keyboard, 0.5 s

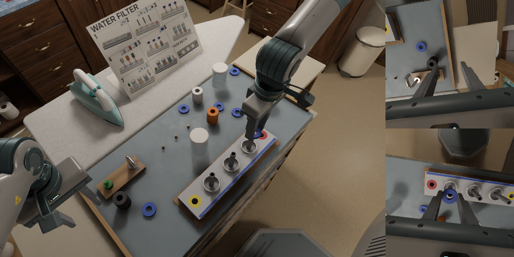R 161 589 378, 0 100 0, -72 0 -70, 39. L -274 561 147, 0 100 0, -71 0 -70, 58. Base. Camera 738, -3 83 55, 100 3 0

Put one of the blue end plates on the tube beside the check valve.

R> f2 s1 x6
